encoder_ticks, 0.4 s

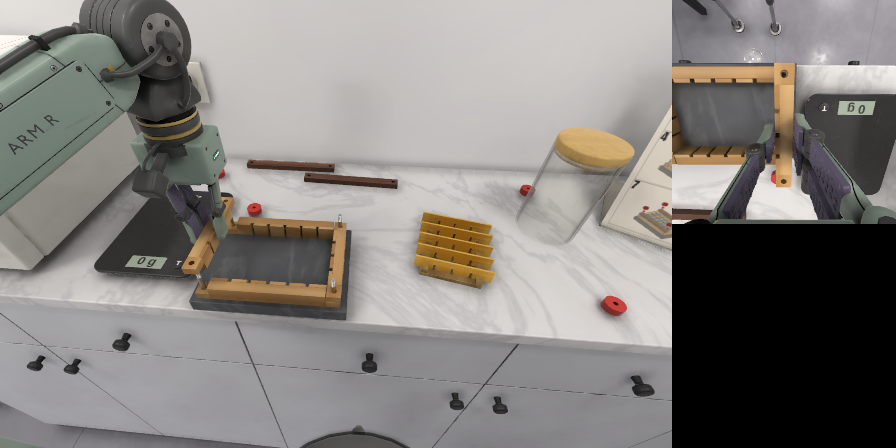R joints -97 108 64 110 -117 -107 -24, 545 247 96, 0 0 -100, -6 100 0, 19. Torso joints 578. Base. Head 9 43. Camera 238 12 413, 73 11 -68, 15 -99 0
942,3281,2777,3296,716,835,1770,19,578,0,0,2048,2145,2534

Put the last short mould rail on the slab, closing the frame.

943,3278,2782,3301,721,840,1763,0,578,0,0,2048,2145,2534
